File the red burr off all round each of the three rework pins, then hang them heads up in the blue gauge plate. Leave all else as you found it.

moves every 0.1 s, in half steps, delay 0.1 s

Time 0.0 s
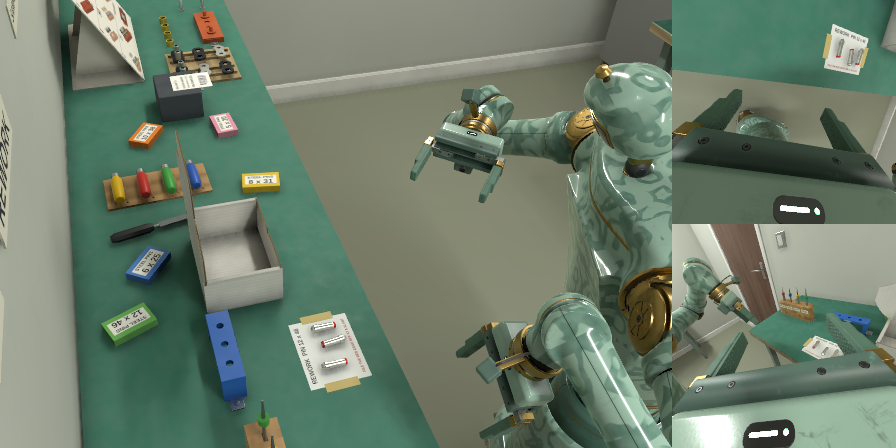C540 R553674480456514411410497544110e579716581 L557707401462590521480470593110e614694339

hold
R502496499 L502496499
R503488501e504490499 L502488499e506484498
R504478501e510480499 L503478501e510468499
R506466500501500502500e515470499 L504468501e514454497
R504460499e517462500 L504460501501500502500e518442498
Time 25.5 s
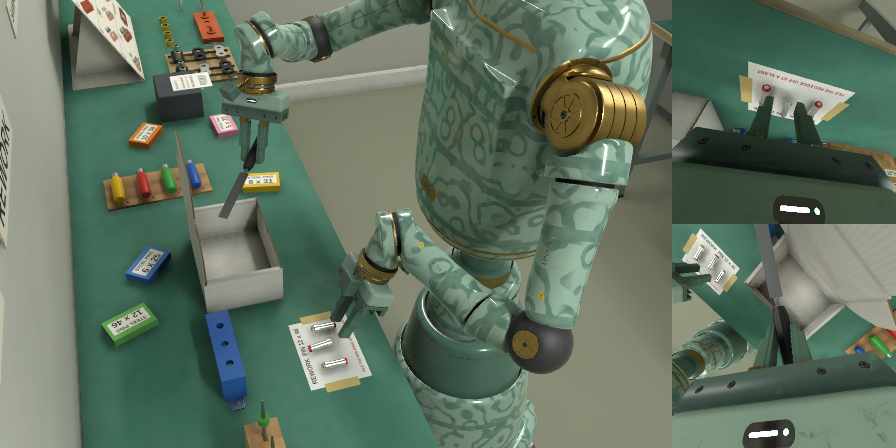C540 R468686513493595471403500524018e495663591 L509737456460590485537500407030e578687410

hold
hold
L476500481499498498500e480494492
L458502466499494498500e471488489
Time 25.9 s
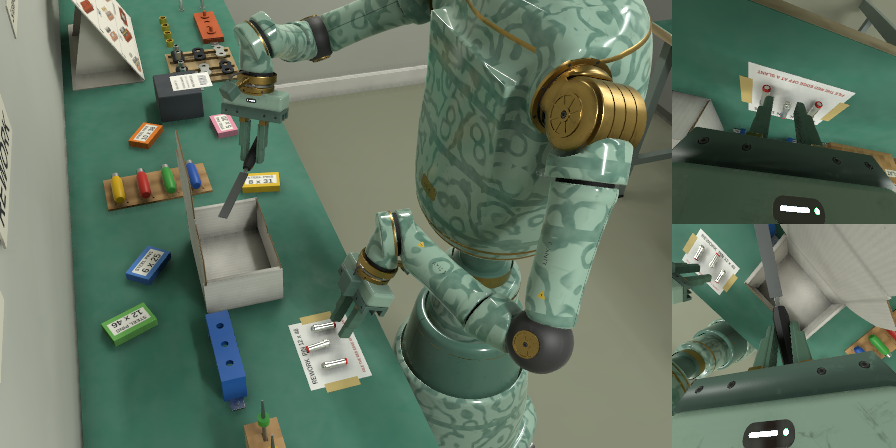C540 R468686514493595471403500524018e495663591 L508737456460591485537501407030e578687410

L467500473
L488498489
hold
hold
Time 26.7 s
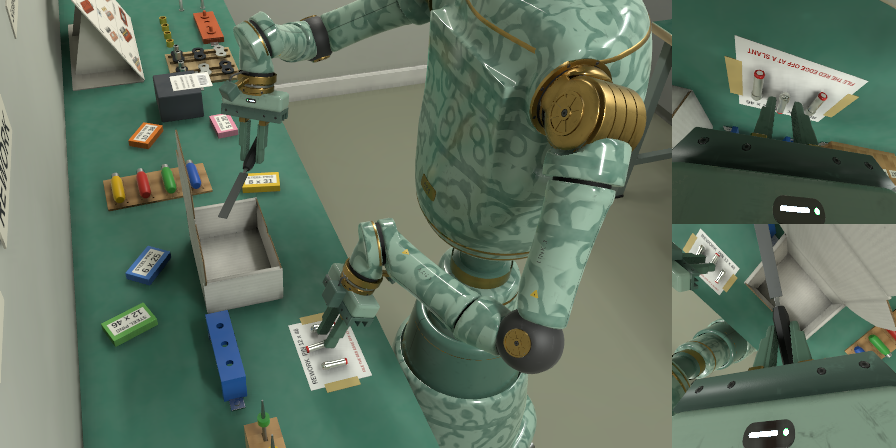C540 R468686514493595471403500524018e495663591 L503739451461591483539499408023e574686409

L501518502
L501514502
hold
hold
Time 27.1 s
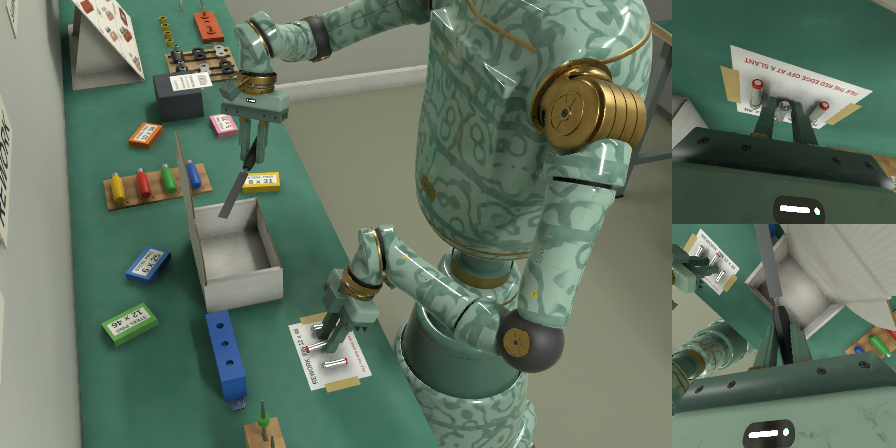C540 R468686514493595471403500524018e495663591 L503743451461590483539499408023e575686410

hold
L502502499500500500477
hold
hold
hold
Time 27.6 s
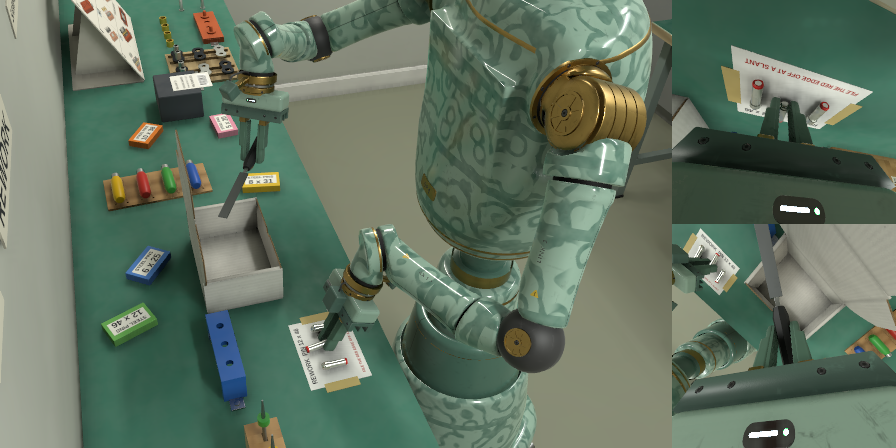C540 R468686514493595471403500524018e495663591 L503743451461590483539500408013e575686410

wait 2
L500486500
L500466500
L499448503498504501500
R501500502502500499500 L498442505496512499500
L491434512489538498500e472480480
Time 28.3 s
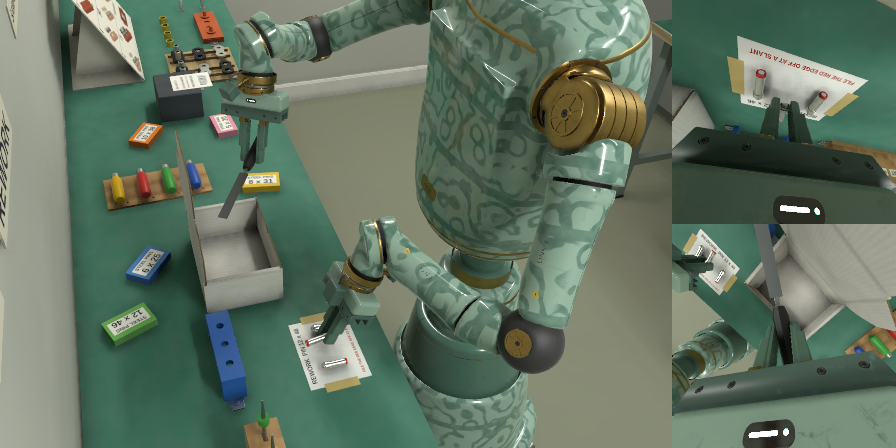C540 R468686514493595471403500524018e495663591 L503737452461590483538499408013e575686409

R500500500502500499500 L485428518482564496500e458466470
R502500499502500499500 L477426525475580496500e450462471
R502498499502500499500 L473428533474584498500e445462481
R503500501502500499500 L470434540475584500500e443462488
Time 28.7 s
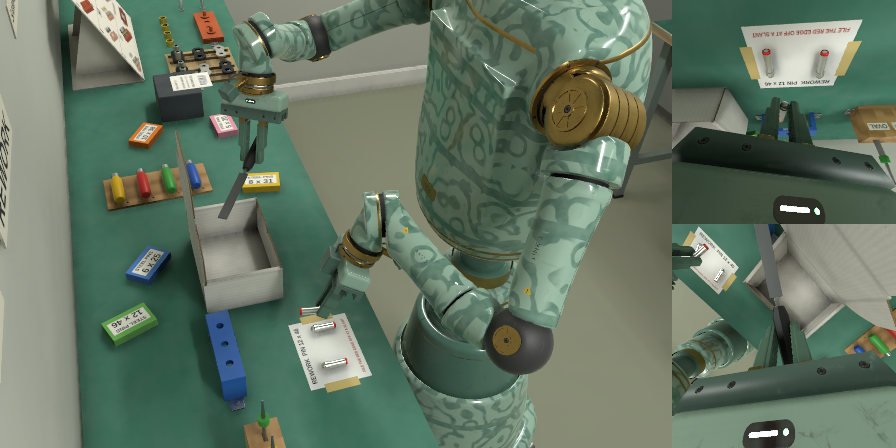C540 R468687514493596473403500525018e495662591 L500722455457589489499487401013e567680405

R500498500 L466434543473584503500e440460493
L465436546472582504500
R500498500 L465438546470582506500
L465438546469582509500
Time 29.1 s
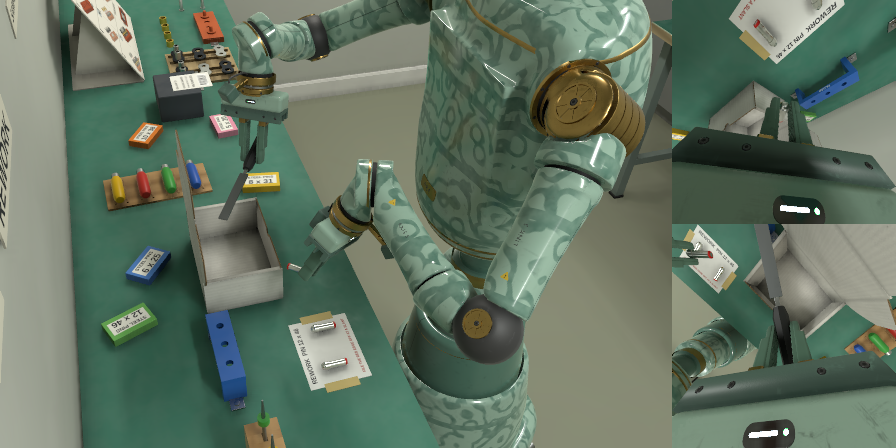C540 R468686514494596473403500525018e494662590 L493708464452588499444468424013e555672403

L465436546468582511500
L465436546469580513500
L465438546467580516500
L465436546466580518500
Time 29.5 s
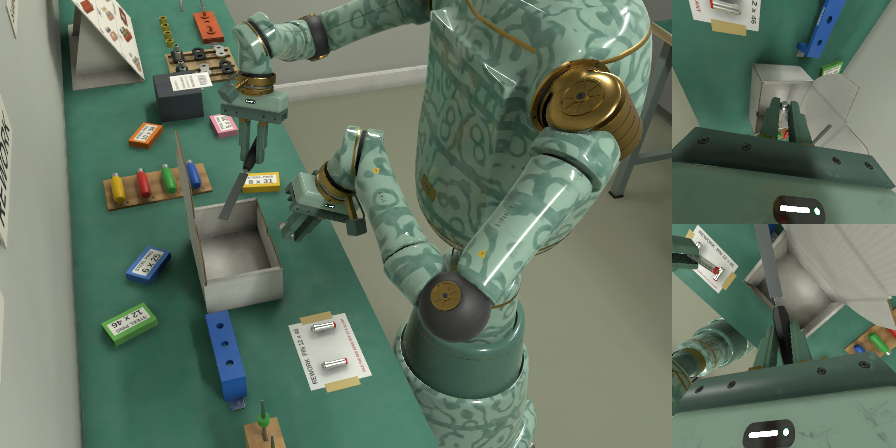C540 R468686514493596473403500525018e494662590 L485695474448585509416451476013e543663405

L465438546464578519500
L461440547465578521500
L457446547466576523500
L452460544466570524500
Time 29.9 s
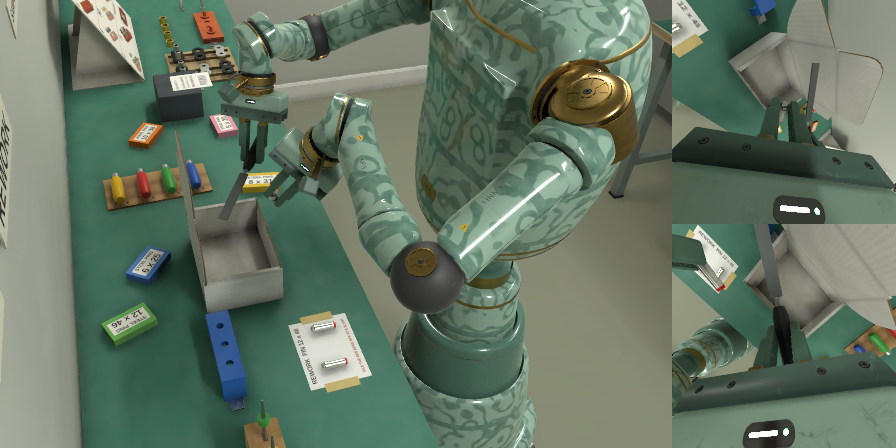C540 R468686514493596473403500525018e494662590 L478682484445581519428442537013e533653408

L450476539468562524500
L451494530475550519500
L455506522482536515500
L465512514491520510500
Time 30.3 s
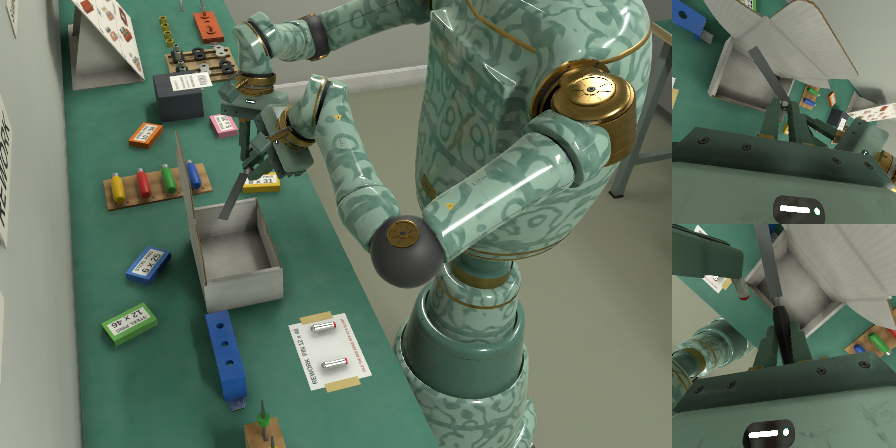C540 R468686514493596473403500525018e494662590 L467676492442577527463446575013e527647413

L474512509
L487508505
hold
L500500500
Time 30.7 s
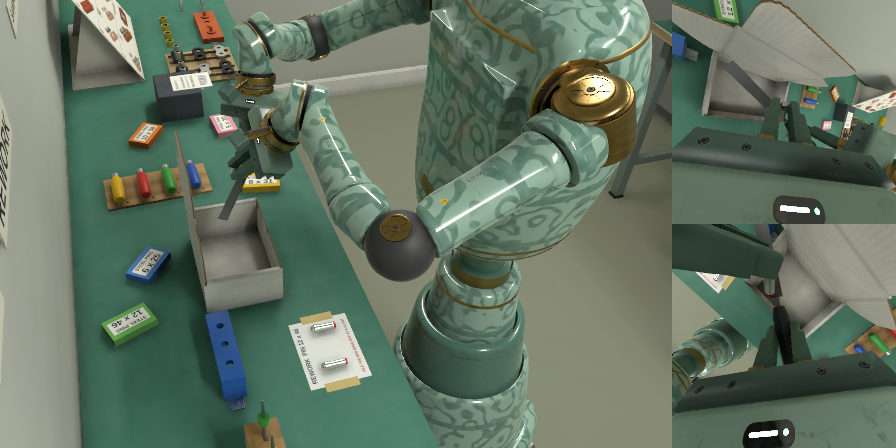C540 R468687514494596474403500525018e494662590 L461679495442576529472448580013e526648416

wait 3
L502500499
R502496499
hold
hold
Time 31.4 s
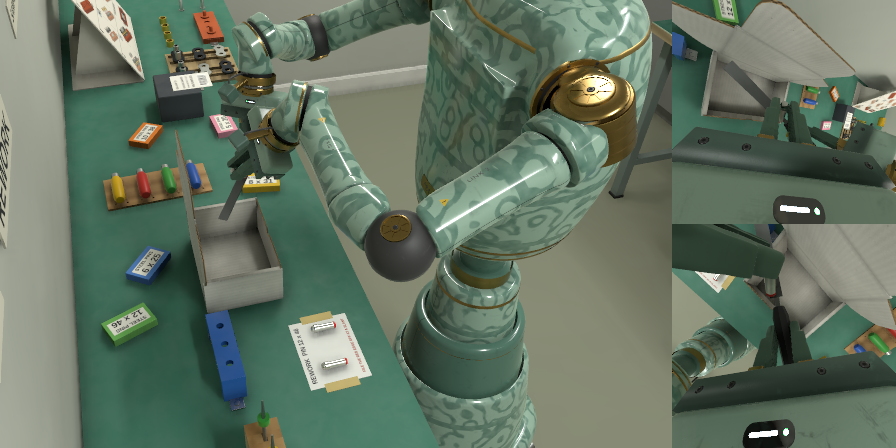C540 R468687514494596474403500525018e494662590 L461679495441576529472448580013e526648416

hold
R505494521 L495504493499500504500
R511490543 L492508488500500511500
R514488552500498500500 L495508491
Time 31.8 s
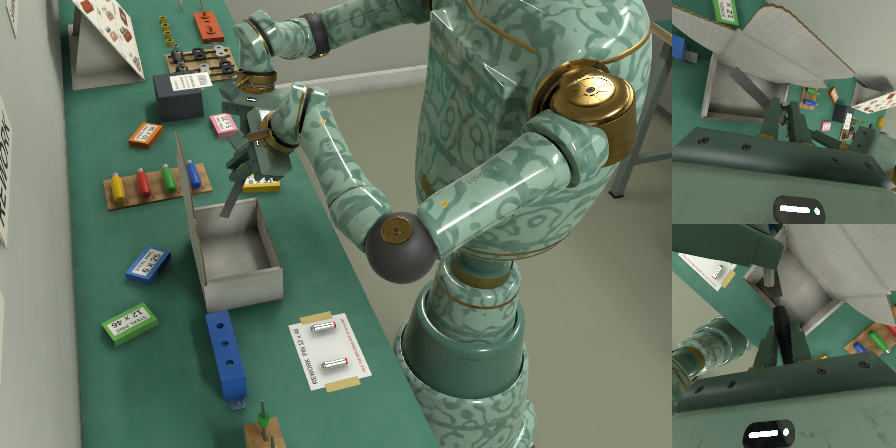C540 R469686516493596474403500525018e494662592 L460679494440574529473447580013e527649416

R513490544
R503496509
R493502475
R494502470
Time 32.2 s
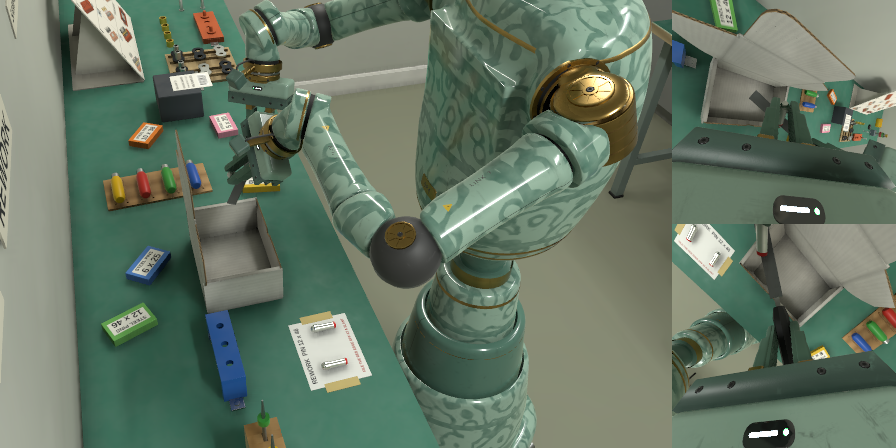C540 R471685522494597474403500524018e497660599 L460680493438573529474446580013e528650414

R499498485
hold
hold
R497500478 L502498506484518508500
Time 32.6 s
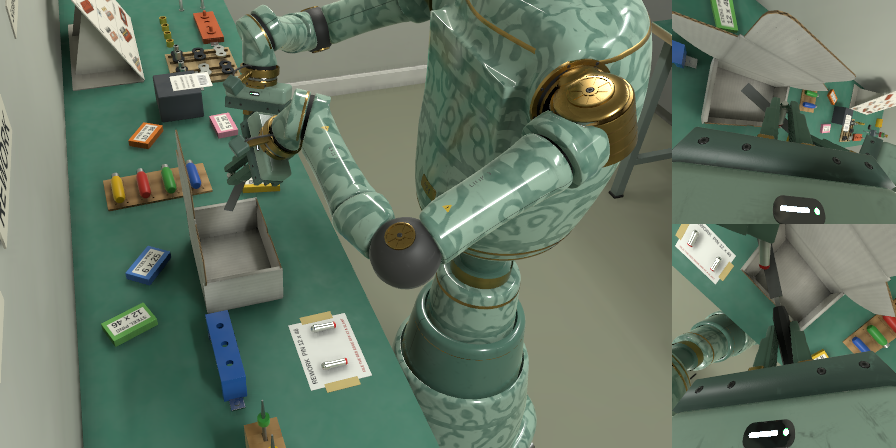C540 R470686519494597475403500524018e495660596 L460680493438573529474446580013e528650414

R491504463 L501498510469536515500
R498498488 L501498515464544517500
R507490527e513502525 L503496514463546515500
R513486550 L505496515461546516500
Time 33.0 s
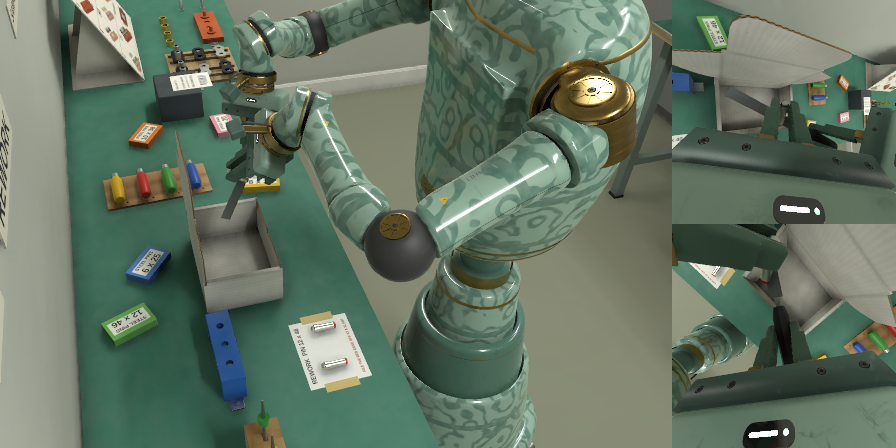C540 R469686516494597475403500524018e494661592 L460679495438573529500463593013e526647415

R512488547 L505498513462546518500
R503496508 L501500510462544518500
R493504468 L501500508462544518500e492484507
R491506450 L502498512464544517500
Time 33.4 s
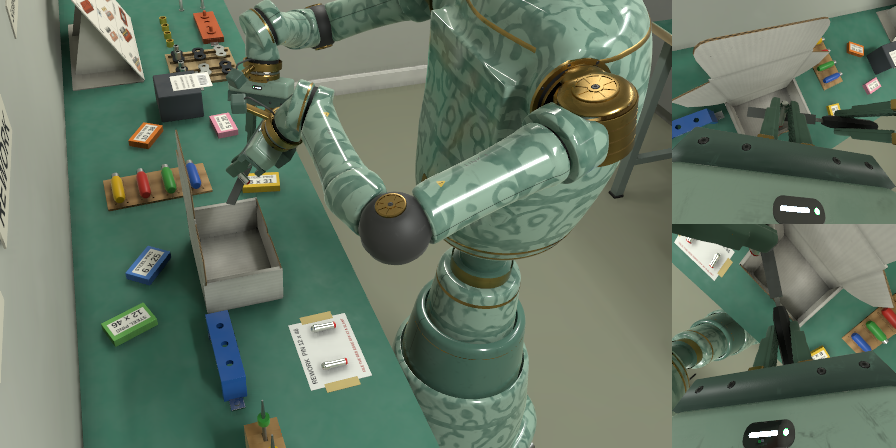C540 R470685522494596474403500524018e497660599 L461679498438573528534493594013e524641416

R493506456 L505498513464544517500
R500500489498500501500 L507500514464544517500
R507494527 L508502512465542516500
R513490549 L507500508478526510500
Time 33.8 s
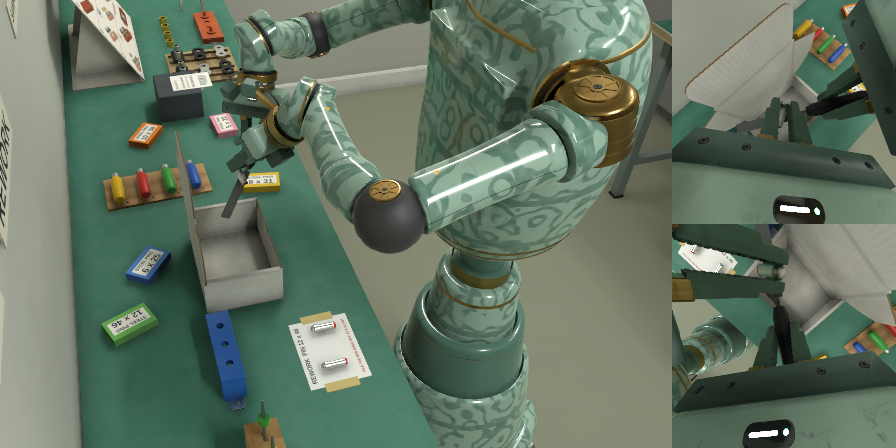C540 R469686516493596474403500524018e494661592 L461679500438573528561522576013e522637418

R511490545
R503496509
R495504474 L499498498501500502500
R494504470 L501492497503498514500
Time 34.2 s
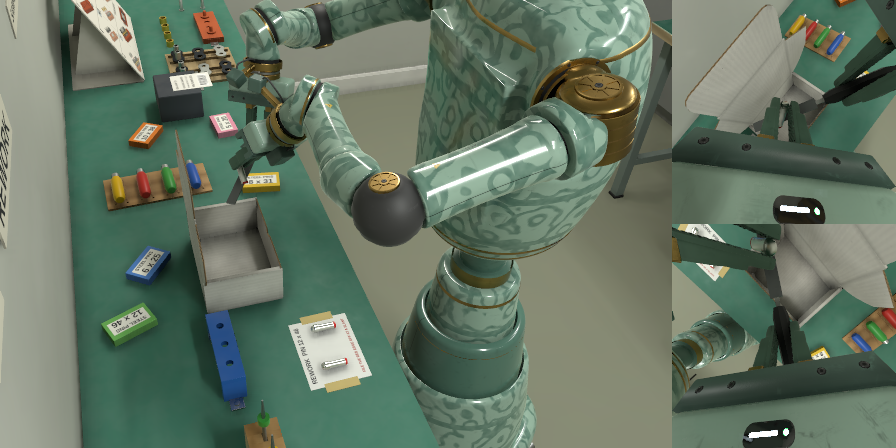C540 R471685522494596474403500524018e497660599 L462679501438573528565529570013e521636418

L505486496505498528500
L509484497509494544500
L513486500512492557500
L513492500513490568500
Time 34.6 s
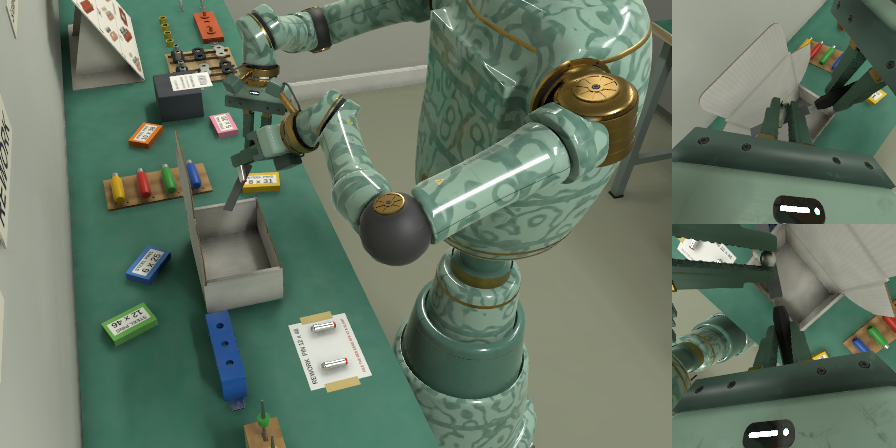C540 R470685519493596474403500524018e495660596 L463677500422556529555540573013e524641415

L513496500513492568500
L515500501511492562500
R501500497 L516506503510492552500
R497502480 L510510505505494532500
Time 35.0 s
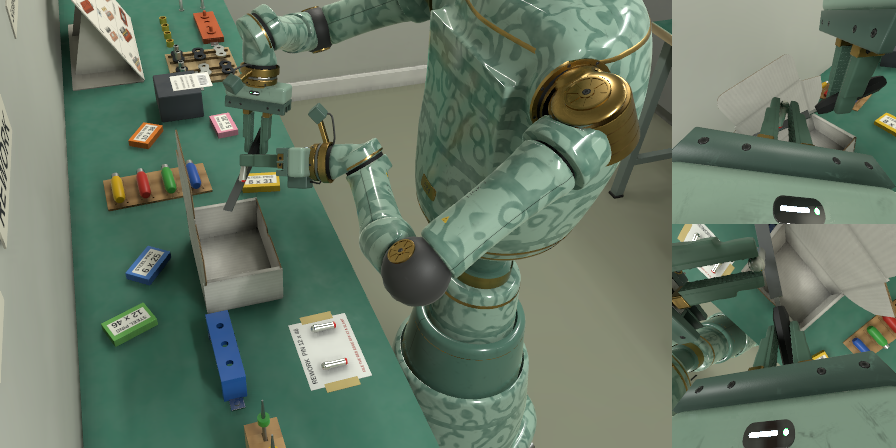C540 R470685519493596474403500524018e495660596 L465677500404514526530553579013e532659415

R493504467 L505510502
R497500491e498506488
R507494527e510502524 L500504500
R513490550
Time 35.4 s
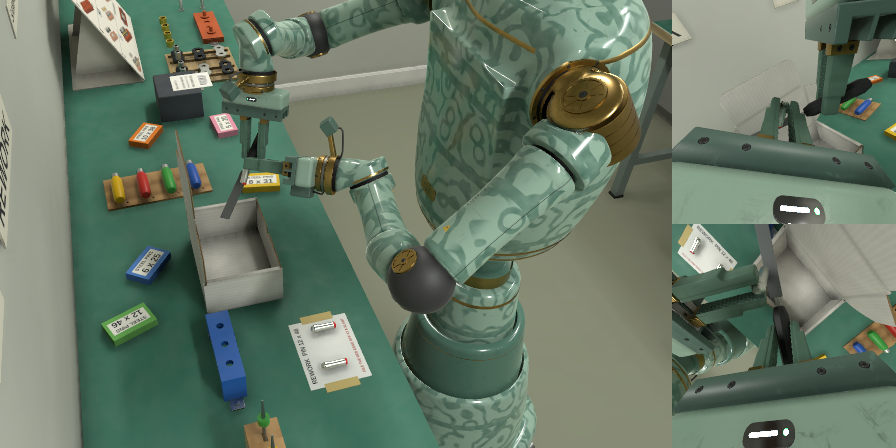C540 R469686516494596474403500524018e494661592 L466678500403504524523555580013e535665418

R512488547
R503494509
R495502472
R494502470
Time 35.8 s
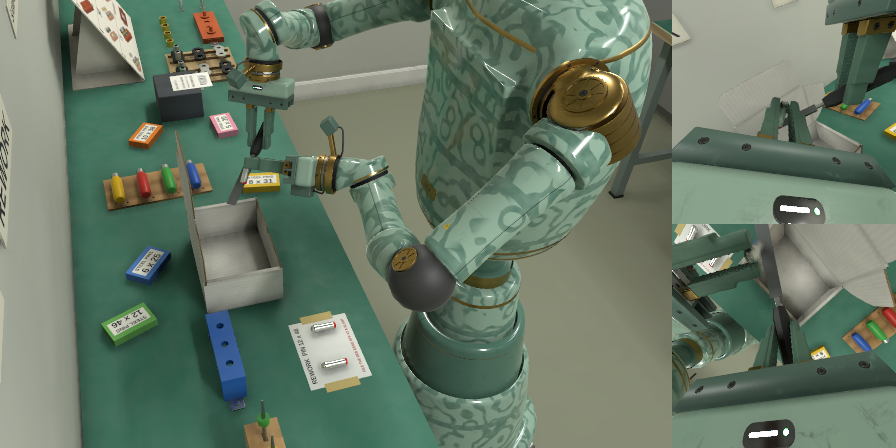C540 R471685522494596474403500524018e497660599 L466679500403504524522555580013e535665418

R498498488
hold
R502498499
R500498494 L502500499506502498500
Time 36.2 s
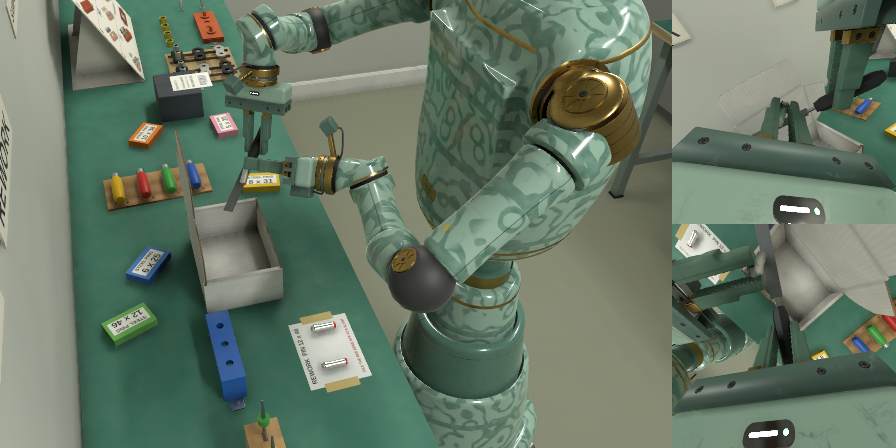C540 R470685520494597475403500524018e495660595 L466679500403504524522555580013e535665418

R496502476 L500498494523500494500
R494502466 L497498491543498489500
R499498492 L495498487554498485500
R507490527 L495498487556498485500
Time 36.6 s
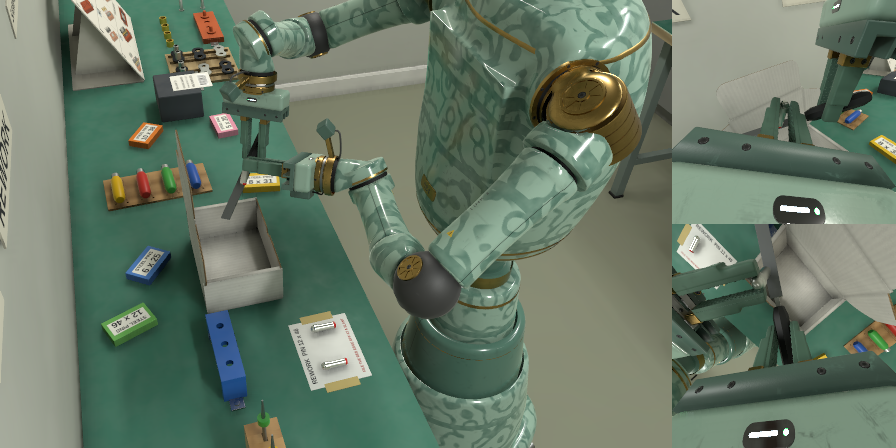C540 R469687515494597475403500524018e494661592 L466678499403504525524537590013e537667417

R511486549 L495498487556498485500
R512488547 L496500489556496485500
R503496509 L495502487556496485500
R494502470 L497502486557496487500
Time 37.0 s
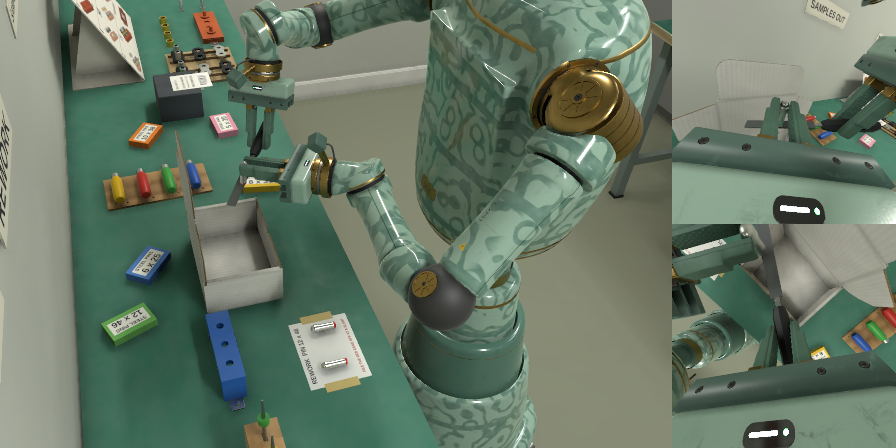C540 R471685524493596474403500524018e497660599 L465678497403505525525495597013e542672415

R489506449e487516450 L499502485557498487500
R491506455 L500504487556498485500
R499498490 L500506489556498485500
R508490529 L500508489554496485500
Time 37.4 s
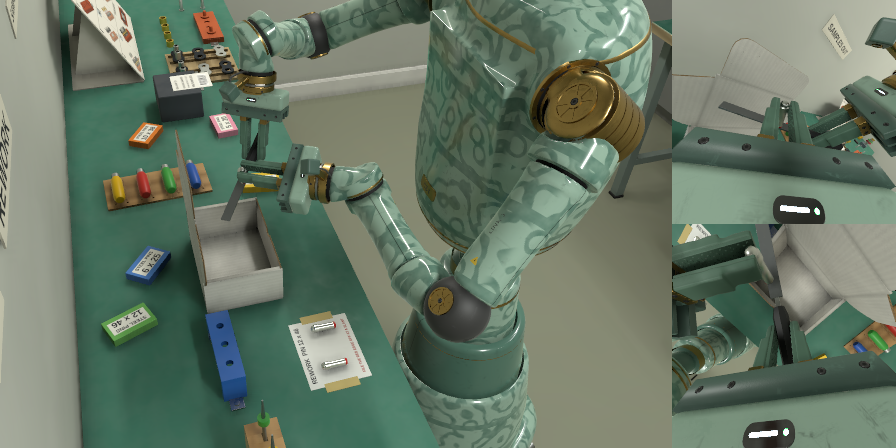C540 R469686515494597475403500524018e494661592 L464679494403505525520454587013e548677416

R513488549 L500510489554496485500e527520503
R511490545 L500510489550498487500
R503496509 L501508491531498491500
R494502470 L501502496
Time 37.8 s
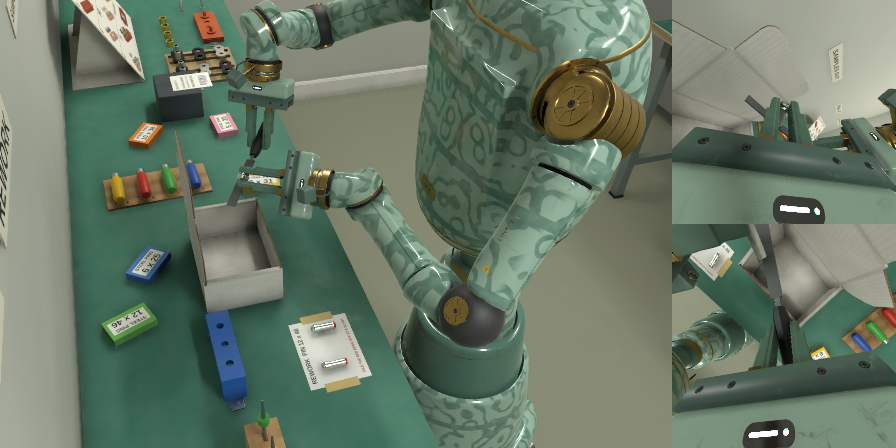C540 R471685523493596474403500524018e497660599 L464680492403505525513424564013e554682416

R489506451 L499500498502500499500
R489506451
R496502470
R500498487
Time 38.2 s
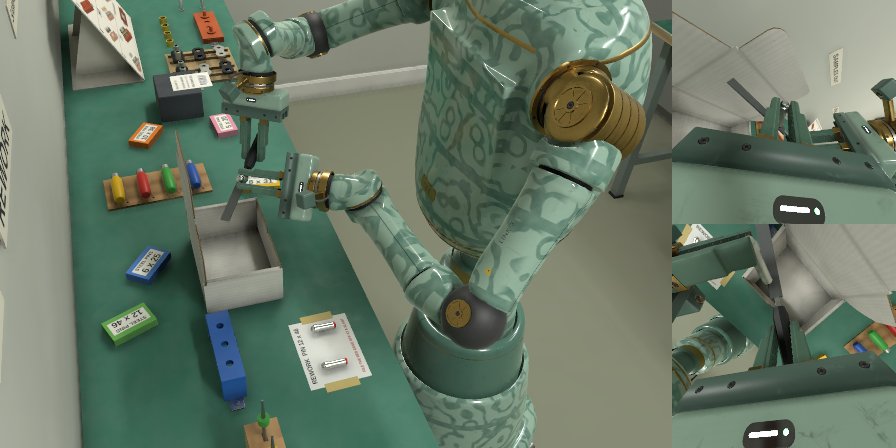C540 R469687514494597475403500524018e494661592 L464681491403505525512422562013e555682417

hold
hold
L507488495506500498500
L515476488515500495500
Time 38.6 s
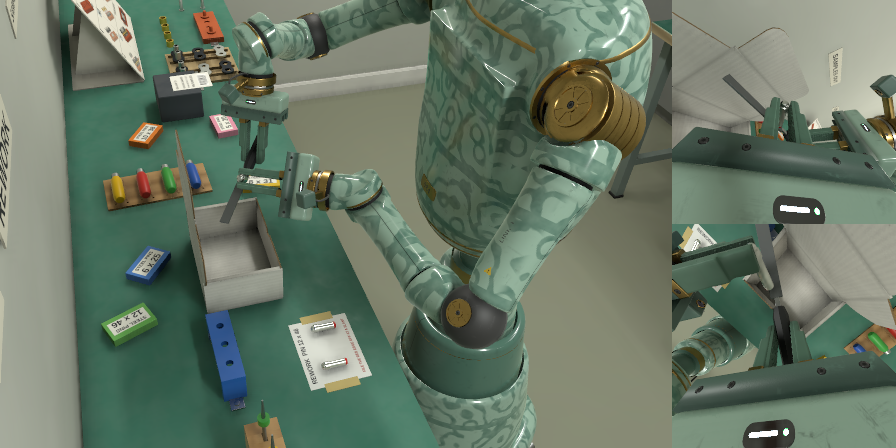C540 R469687514494596474403500524018e494661590 L464680491403505525512422562013e555682417

L531478479532498493500
L548494473547496490500
L558506471553496488500
L556510472551496489500
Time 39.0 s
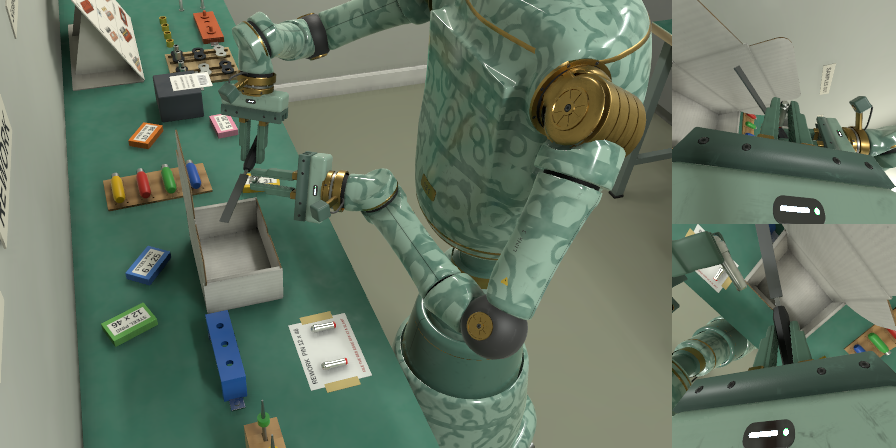C540 R469686514494596474403500524018e494662590 L471678487403505525506408540013e562684414

L548512479545498489500
L539510484535498492500
L522506490520498495500
hold
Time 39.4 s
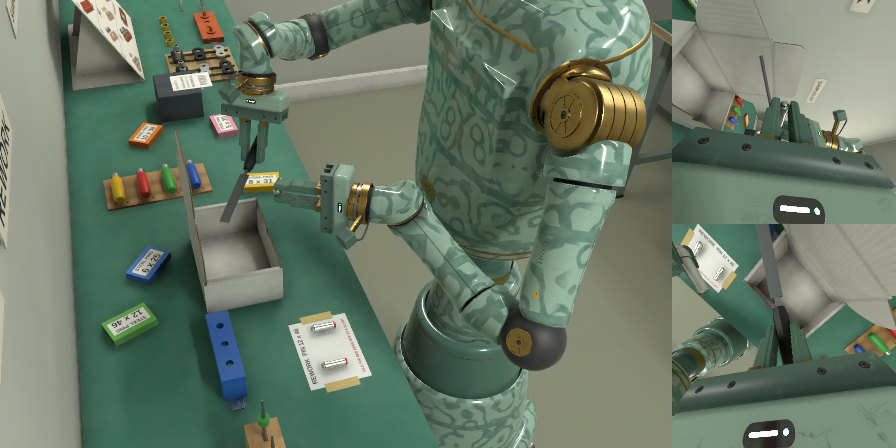C540 R469686514494596474403500524018e494662590 L481680482403505525498401512013e577688412

L500500500502500499500
hold
L498498501498500501500
R500498500496500501500 L491494505486498507500
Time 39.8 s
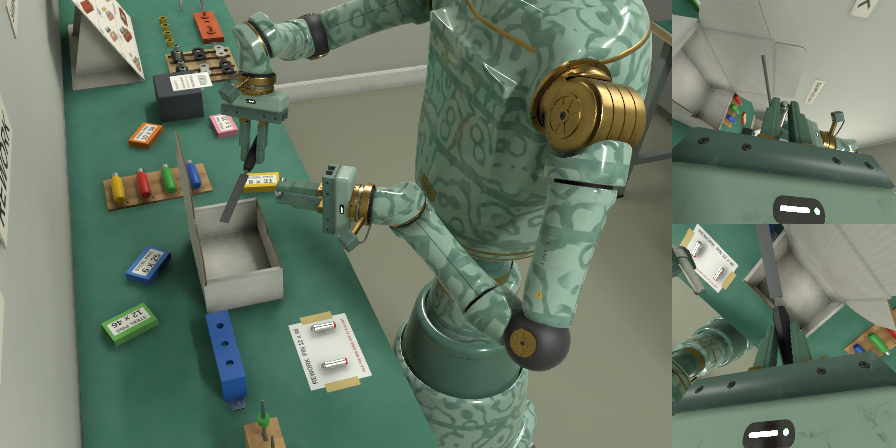C540 R468686514493596474403500524018e494662590 L481680482403505525498401510013e578689412

R498500501491500503500 L482492510471496514500
L474488516457494521500
L468486518450492526500e454494514
L467484520447492529500
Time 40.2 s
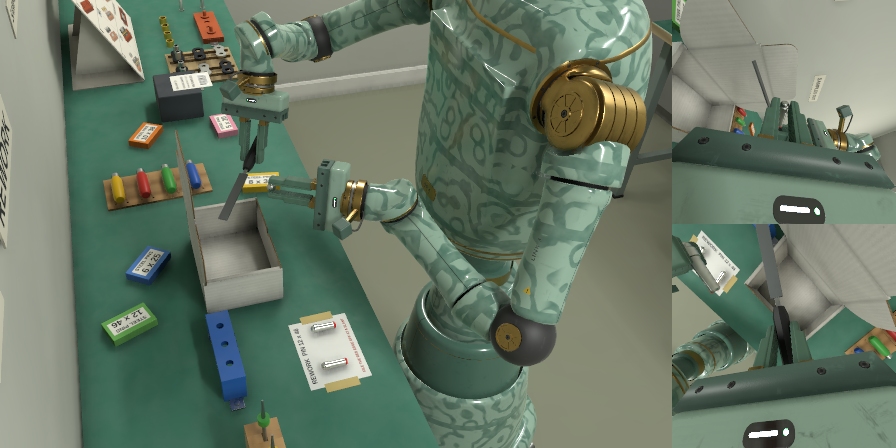C540 R468687514492595470403500524018e496663592 L477679485402499521508406533013e574689415

L467486522444494528500
L468488524444494528500
L469488526446492527500
L471490527446492527500
